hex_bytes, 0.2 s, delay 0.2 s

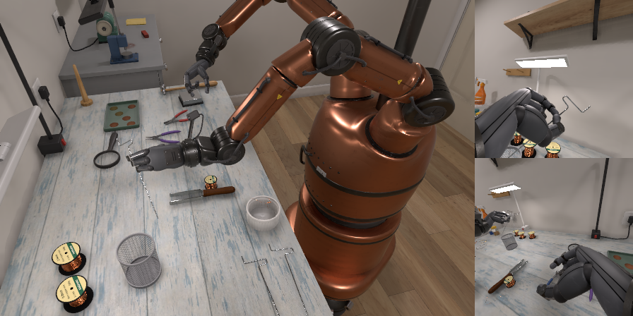R -123 486 919, 29 59 -75, -95 8 -31, 21, tips 12 16 105, 13 63 106, 5 37 62, -8 34 55. L -237 449 542, -92 34 21, 36 47 81, 0, tips 15 -33 91, 16 -43 92, 6 -38 53, -8 -36 47. Camera 683, 0 64 77, 100 0 0

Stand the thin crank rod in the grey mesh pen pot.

800800800800800800BBC8008008008008008008008008008008008007AE6DD8638B988B7ADFF2800800800800800800800800800800800800
